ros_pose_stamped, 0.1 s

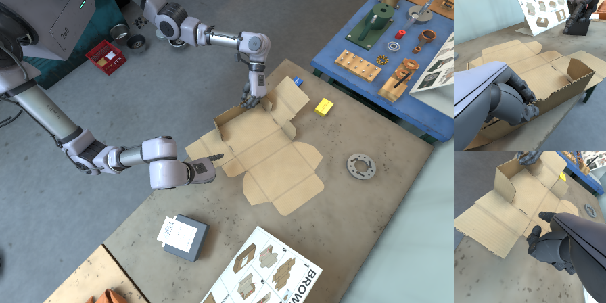R 496 -339 92, -12 -11 -99, 71 69 -16, 0, tips 32 83 87, 30 144 96, 5 40 64, -11 38 59, -27 36 54. L 599 -8 62, -40 -25 -88, -55 84 1, 0, tips 15 -40 124, 21 -52 125, 5 -51 125, -12 -43 56, -28 -40 50. Base. Camera 654 -495 802, -11 34 -93, 98 18 -5
right_pose: {position: {x: 0.4960, y: -0.3387, z: 0.0918}, orientation: {x: -0.387, y: -0.919, z: 0.075, w: 0.032}}
right_gripper: {position: 0.0000}
right_thumb: {thumb_x: 0.0317, thumb_y: 0.0831, thumb_z: 0.0873}
right_index: {index_x: 0.0304, index_y: 0.1440, index_z: 0.0965}
right_middle: {middle_x: 0.0050, middle_y: 0.0404, middle_z: 0.0639}
right_ring: {ring_x: -0.0112, ring_y: 0.0376, ring_z: 0.0589}
right_little: {little_x: -0.0269, little_y: 0.0365, little_z: 0.0542}
left_pose: {position: {x: 0.5994, y: -0.0078, z: 0.0619}, orientation: {x: 0.278, y: -0.929, z: 0.066, w: 0.234}}
left_gripper: {position: 0.0000}
left_thumb: {thumb_x: 0.0153, thumb_y: -0.0398, thumb_z: 0.1240}
left_index: {index_x: 0.0209, index_y: -0.0520, index_z: 0.1247}
left_middle: {middle_x: 0.0050, middle_y: -0.0506, middle_z: 0.1246}
left_ring: {ring_x: -0.0117, ring_y: -0.0426, ring_z: 0.0559}
left_little: {little_x: -0.0278, little_y: -0.0403, little_z: 0.0504}
base: {forward: 0.0000, left: 0.0000, turn_left: 0.000}

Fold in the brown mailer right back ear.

right_pose: {position: {x: 0.4977, y: -0.3746, z: 0.0688}, orientation: {x: -0.389, y: -0.918, z: 0.074, w: 0.032}}
right_thumb: {thumb_x: 0.0316, thumb_y: 0.0825, thumb_z: 0.0879}
right_index: {index_x: 0.0308, index_y: 0.1462, index_z: 0.0931}
right_middle: {middle_x: 0.0050, middle_y: 0.0400, middle_z: 0.0640}
right_ring: {ring_x: -0.0113, ring_y: 0.0376, ring_z: 0.0588}
right_little: {little_x: -0.0270, little_y: 0.0366, little_z: 0.0542}
left_pose: {position: {x: 0.5953, y: -0.0099, z: 0.0779}, orientation: {x: 0.278, y: -0.929, z: 0.063, w: 0.238}}
left_thumb: {thumb_x: 0.0213, thumb_y: -0.0770, thumb_z: 0.1036}
left_index: {index_x: 0.0195, index_y: -0.0348, index_z: 0.1161}
left_middle: {middle_x: 0.0050, middle_y: -0.0322, middle_z: 0.1131}
left_ring: {ring_x: -0.0116, ring_y: -0.0426, ring_z: 0.0559}
left_little: {little_x: -0.0273, little_y: -0.0395, little_z: 0.0510}
base: {forward: 0.0002, left: 0.0000, turn_left: 0.000}
